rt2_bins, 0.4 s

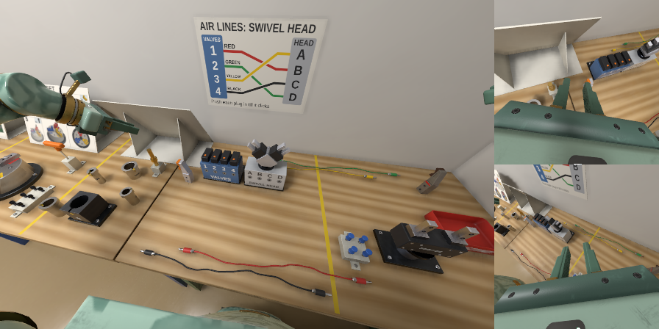R 429 -328 1335, 58 49 -65, 65 -76 0, 26. L 510 431 1149, 60 -37 -71, -53 -85 0, 26. Base. Camera 127 13 1434, 70 10 -71, 14 -99 0

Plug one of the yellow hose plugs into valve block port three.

0 128 128 128 128 128 128 196 128 128 128 128 128 128 195 129 117 103
